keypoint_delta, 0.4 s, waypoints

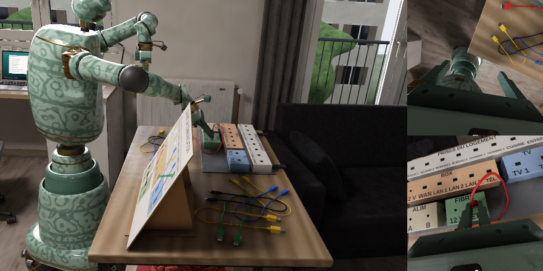R 57 518 1371, 64 77 3, 4 0 -100, 14. L -242 342 1570, 0 100 0, 21 0 -98, 110. Base. Camera 582, 2 36 93, 100 -6 0

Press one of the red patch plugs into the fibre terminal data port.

R501505500500500486499500514 L500500500 B500500500
